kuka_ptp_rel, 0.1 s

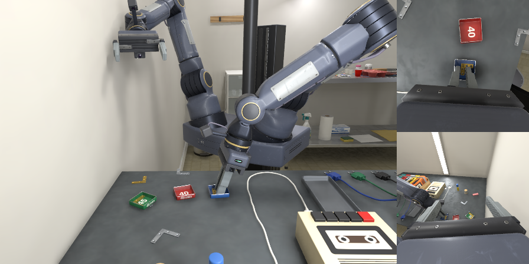R joints -13 3 1 112 54 31 93, 470 -34 355, 53 75 -39, 82 -57 1, 110. L joints 46 41 51 122 107 -37 10, 424 190 17, 23 -22 -95, -70 -72 0, 14. Torso joints 449. Camera 928 558 379, -72 -62 -31, -65 76 -3

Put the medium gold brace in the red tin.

L: PTP_REL {A1 0.54, A2 -0.93, A3 1.28, A4 -0.05, A5 1.92, A6 -0.72, A7 -1.24}
L: GRIP(19.8)
